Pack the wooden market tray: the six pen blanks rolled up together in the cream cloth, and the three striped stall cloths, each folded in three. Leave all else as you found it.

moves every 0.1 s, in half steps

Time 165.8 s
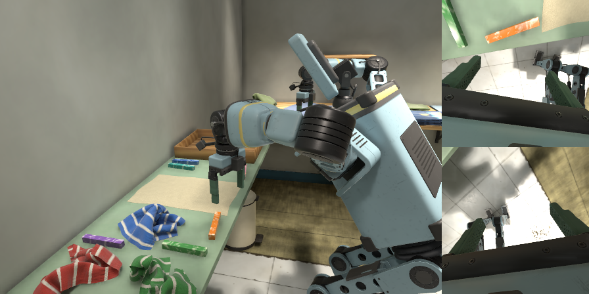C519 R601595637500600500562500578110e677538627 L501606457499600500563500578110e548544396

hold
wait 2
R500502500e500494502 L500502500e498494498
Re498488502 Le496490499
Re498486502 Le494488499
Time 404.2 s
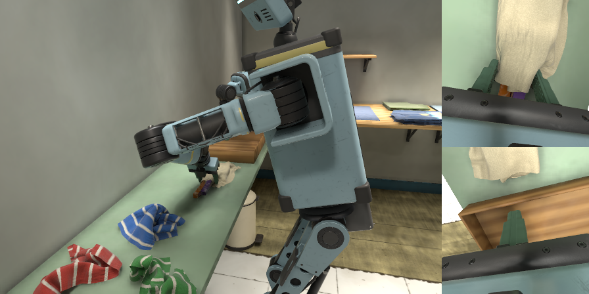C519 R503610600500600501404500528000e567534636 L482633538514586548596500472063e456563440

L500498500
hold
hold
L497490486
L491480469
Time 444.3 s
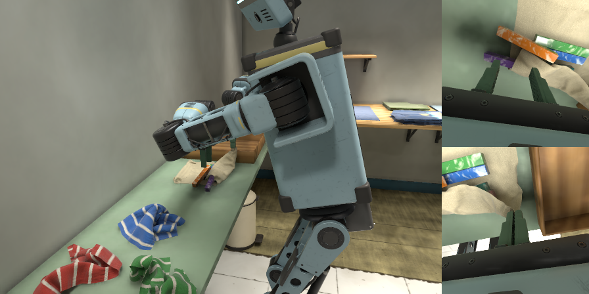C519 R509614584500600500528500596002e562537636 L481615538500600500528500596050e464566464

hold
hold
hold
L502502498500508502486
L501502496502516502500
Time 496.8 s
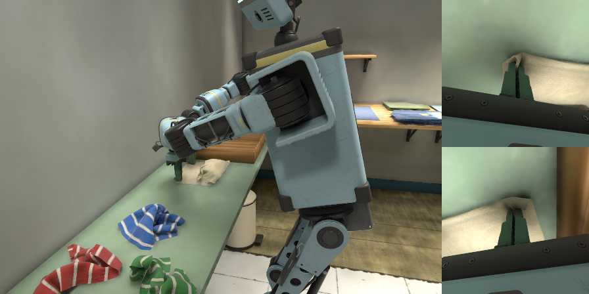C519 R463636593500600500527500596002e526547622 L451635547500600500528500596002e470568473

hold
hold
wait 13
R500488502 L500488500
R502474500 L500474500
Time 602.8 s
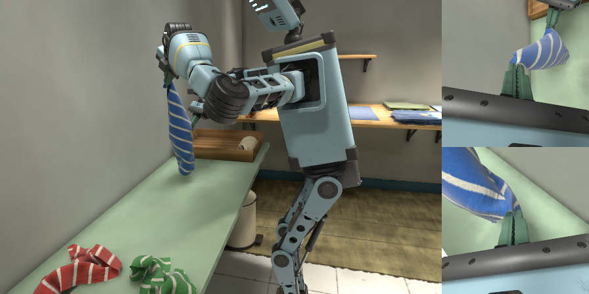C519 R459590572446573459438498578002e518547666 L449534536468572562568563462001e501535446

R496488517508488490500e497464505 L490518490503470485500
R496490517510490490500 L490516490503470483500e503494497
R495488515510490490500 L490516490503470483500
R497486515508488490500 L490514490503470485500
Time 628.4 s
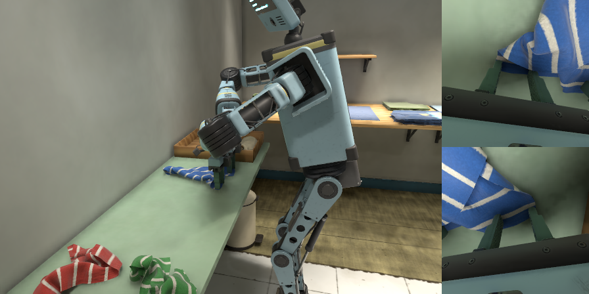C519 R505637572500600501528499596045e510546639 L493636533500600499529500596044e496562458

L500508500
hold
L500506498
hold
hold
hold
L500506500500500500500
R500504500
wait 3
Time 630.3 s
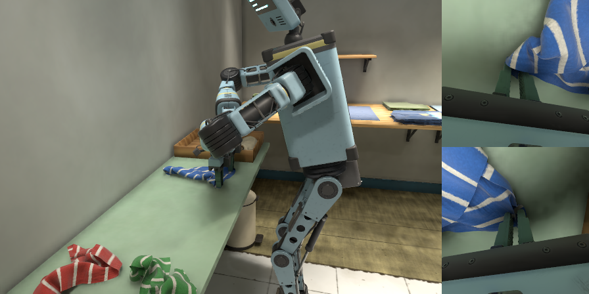C519 R505637572500600501529499596008e510546639 L493636533500600500528500596008e497562458

R500506500500500500495 L500506498500500500493
hold
hold
hold
R500504500
hold
R500506500
hold
hold
hold
hold
hold
hold
hold
hold
hold
hold
R500504500
hold
R500506500
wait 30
R500504500
hold
R500506500
hold
hold
hold
hold
hold
hold
hold
hold
hold
hold
hold
hold
hold
hold
L500504498
R500504500
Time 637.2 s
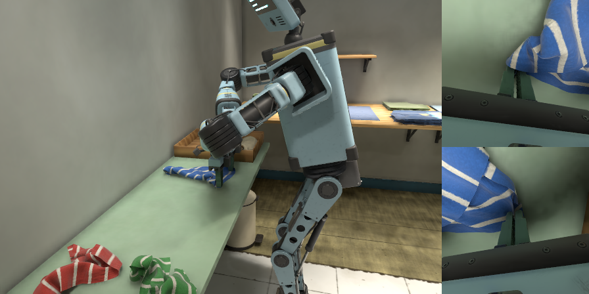C519 R505637572500600501528499596003e510546639 L493636533500600500528500596006e497562458

L500504500500500498495
L500502500
R500502500
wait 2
R498486500 L496484499
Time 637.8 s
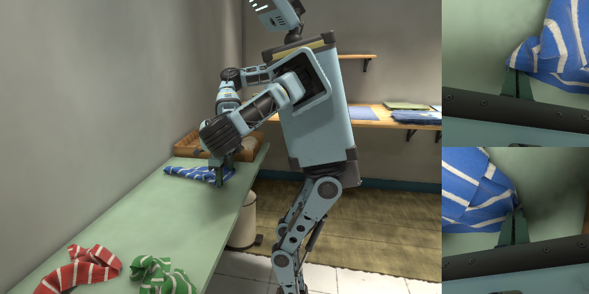C519 R505637572500600501528499596003e510546639 L493636533501600500528500596002e497562458

R495466503 L492464500
R487446507498500502500 L486446501500500502500
R483436508499498504500 L482436504499500504500
R477430509501498506500e501448512 L477430507501500506500
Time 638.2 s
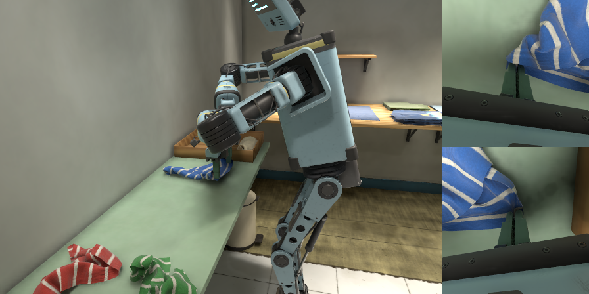C519 R503626573498600500528501596003e510539643 L490625533499600500528500596002e496558457

R473432510504500507500e502446508 L473432510502500508500
R473432510504500509500e502448510 L471432508502500510500
R474434512504500509500e504452511 L473432508502500510500
R472432512502500510500e507454513 L471432510502498510500
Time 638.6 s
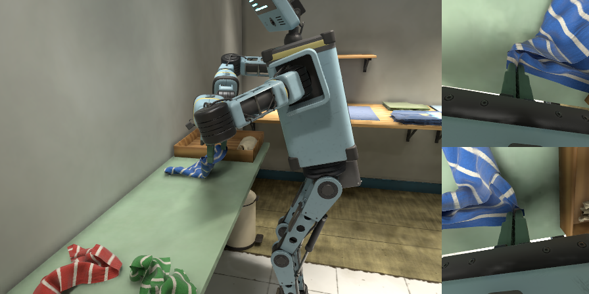C519 R497611575492600502528500596003e510528645 L484609535492600502528500596002e494552457

R472430512502500510500e509452512 L470430511502498510500
R474432512504500507500 L471434510502500508500
R472430512504500509500 L471430510504502509500
R476432511504500511500 L476430511504500511500
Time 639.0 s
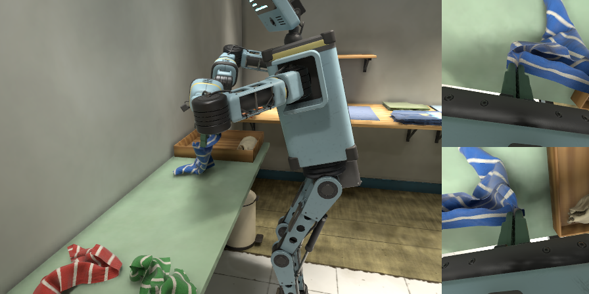C519 R490595578484599504528500596003e512518648 L478593537485599505528500596002e491545458

R482430512503500514500 L482430510503500514500e490466508
R484428514503500516500 L484428512503500516500e490464508
R484428514505500515500 L484426514503500516500
R484428512505500513500e518452500 L484428514503500514500
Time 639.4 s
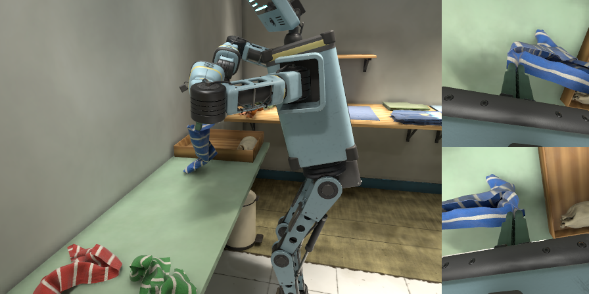C519 R487578581473596507528500596003e516508650 L474577540474596508528500596002e489538460

R484428512505500513500e521450504 L482428512505500513500
R484428512505500515500e522454506 L482428512505500515500
R486428513505500515500e521460504 L484426512503500516500
R484426514505500515500e522462508 L484424512503500516500
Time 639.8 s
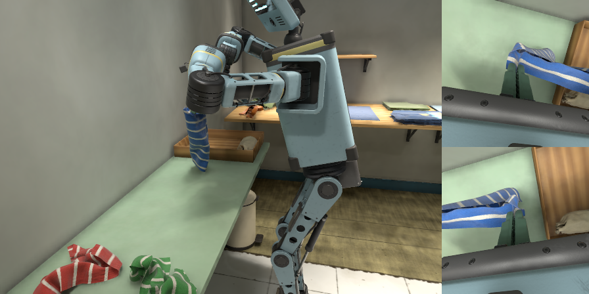C519 R483562583463592511528500596003e521498651 L470561542463592511528500596002e487531463

R484426514503500516500e524460507 L484426514505500515500
R484430514503502514500e522466506 L484430514505500513500
R484424512505500515500e525462503 L482422512503500516500e501452512
R484426512505500515500e525464503 L484424512503500516500e504446509
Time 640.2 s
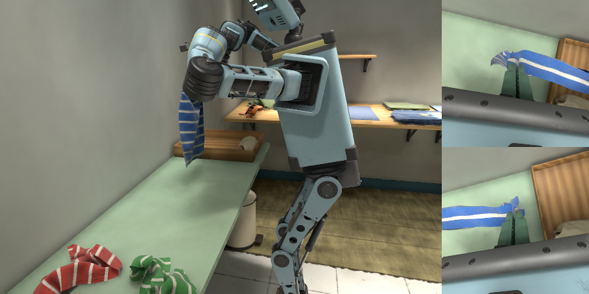C519 R480545586453587514528500596003e526489652 L467543545453587514528500596002e487522466

R486432511505500513500e521472504 L486432511505500513500e502458512
R488442511502500512500e519478502 L488442511504500511500e501472512
R491460506502500508500e515484501 L491460506502500508500e502480508
R495482503 L495482503501500504500
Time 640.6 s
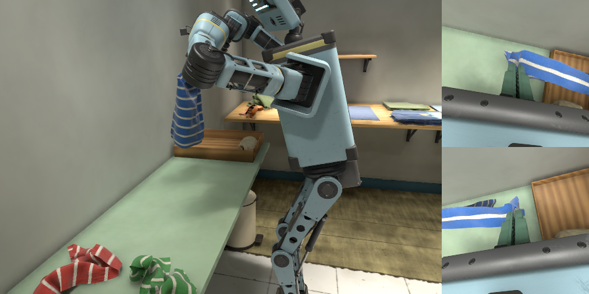C519 R477533588446583515528500596003e530484653 L464531547446583516528500596002e487515468

hold
hold
hold
hold
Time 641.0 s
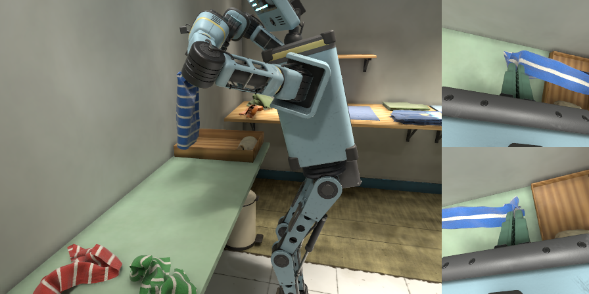C519 R477532589446582516528500596003e530484653 L464530547446582516528500596002e487515468

hold
hold
hold
hold
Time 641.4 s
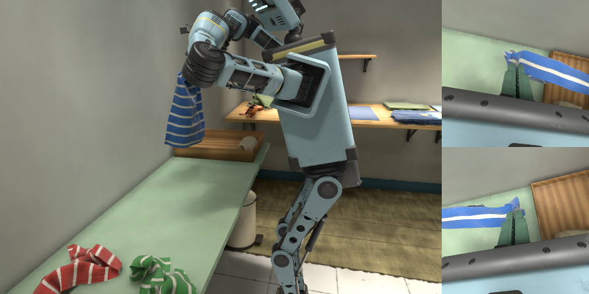C519 R477532589446582516528500596003e530484653 L464531547446582516528500596002e487515468

hold
hold
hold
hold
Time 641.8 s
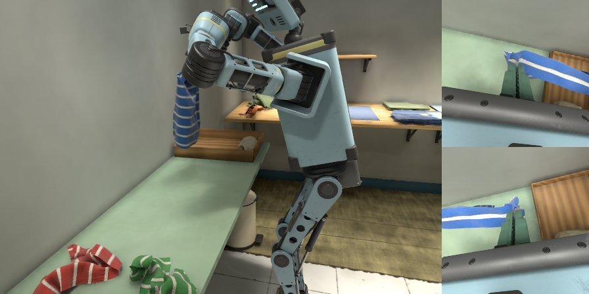C519 R477532589446582516528500596003e530484653 L464531547446582516528500596002e487515468

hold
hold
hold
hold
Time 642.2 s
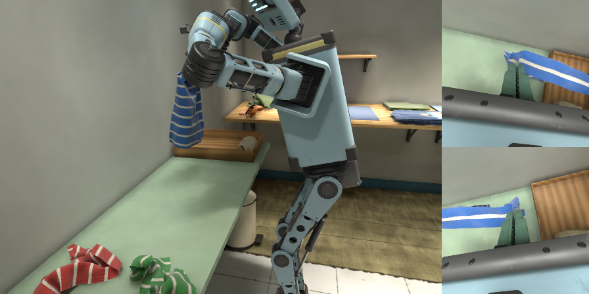C519 R477532589446582516528500596003e530484653 L464531547446582516528500596002e487515468

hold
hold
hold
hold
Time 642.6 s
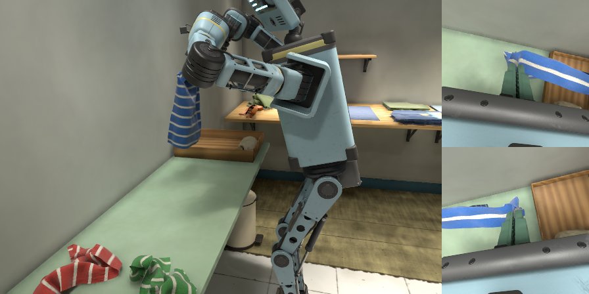C519 R477532589446582516528500596003e530484653 L464531547446582516528500596002e487515468

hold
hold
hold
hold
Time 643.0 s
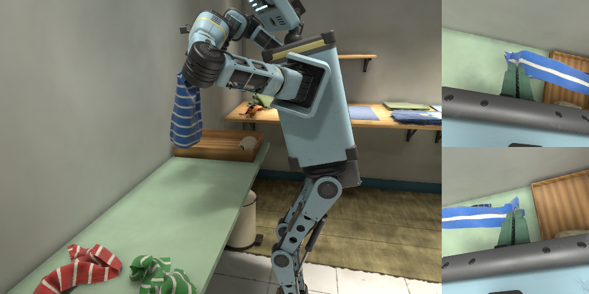C519 R477532589446582516528500596003e530484653 L464531547446582516528500596002e487515468

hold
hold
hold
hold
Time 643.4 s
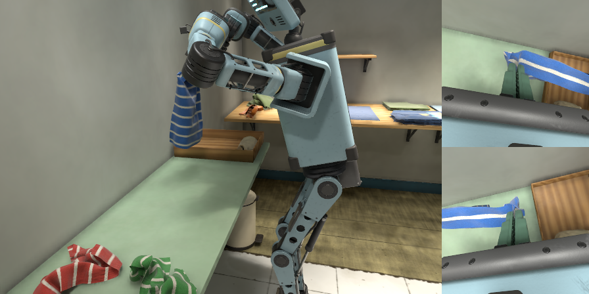C519 R477532589446582516528500596003e530484653 L464531547446582516528500596002e487515468

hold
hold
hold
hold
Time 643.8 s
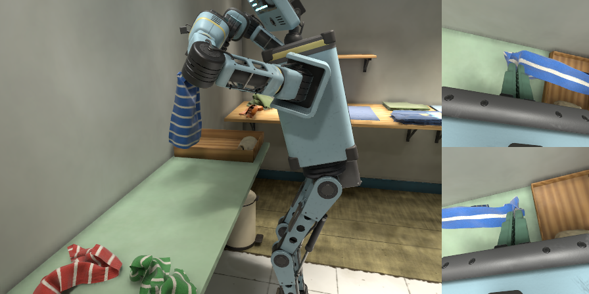C519 R477532589446582516528500596003e530484653 L464531547446582516528500596002e487515468

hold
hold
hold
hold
